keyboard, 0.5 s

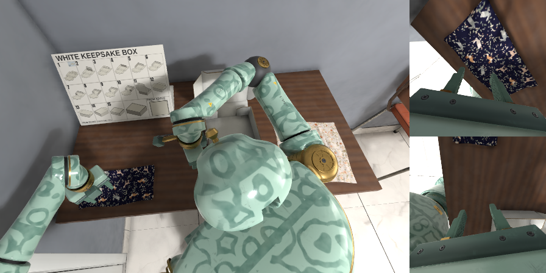R -56 612 273, -3 100 -1, -37 0 93, 52. L -368 690 181, -3 100 0, 71 2 70, 57. Base. Camera 764, -2 87 50, 100 2 0

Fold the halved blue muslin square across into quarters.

R> d57 r10 w50 i1 q5 l1 x3 L> d10 f3 w20 e16 l1 x8
